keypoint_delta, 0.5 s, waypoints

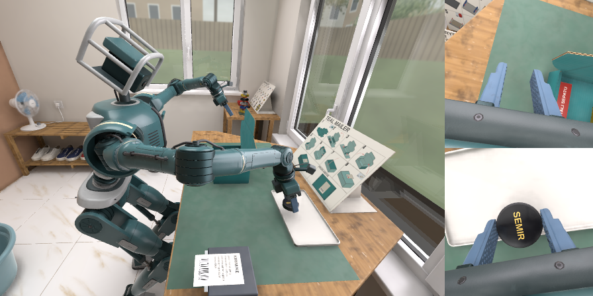R 264 489 561, 35 94 4, 12 -1 -99, 56. L 56 324 1111, 56 83 6, 11 0 -99, 32. Base. Camera 1329, 1 44 90, 100 -3 0

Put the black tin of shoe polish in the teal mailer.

R354401573502499494499499502 L500500500 B500500500
